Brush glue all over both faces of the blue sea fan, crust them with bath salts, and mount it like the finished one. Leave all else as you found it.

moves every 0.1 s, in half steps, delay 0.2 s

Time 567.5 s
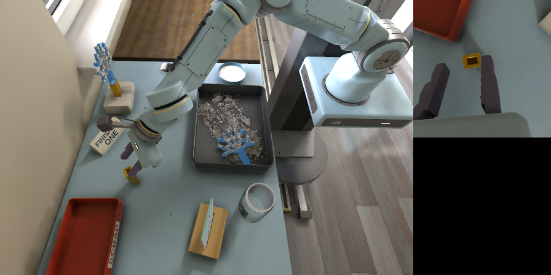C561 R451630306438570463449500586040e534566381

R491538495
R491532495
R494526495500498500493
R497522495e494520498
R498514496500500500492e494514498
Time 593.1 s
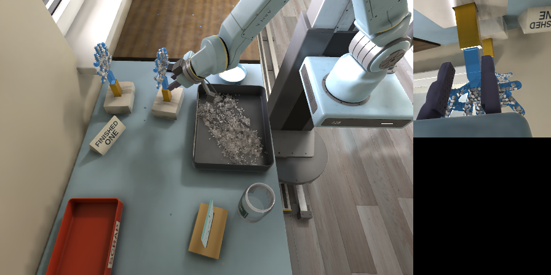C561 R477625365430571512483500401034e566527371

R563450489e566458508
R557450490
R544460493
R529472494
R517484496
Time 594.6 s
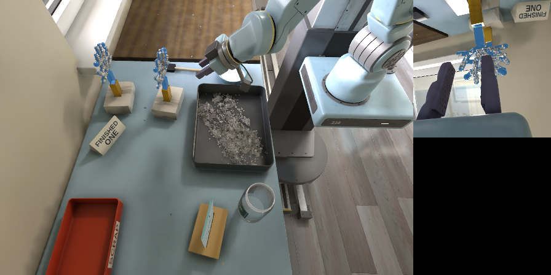C561 R496610361430571512483500401034e586515372

hold
hold
hold
hold
hold
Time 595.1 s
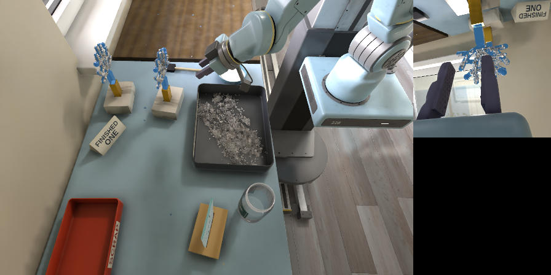C561 R496610361430571512483500401034e586515372

done
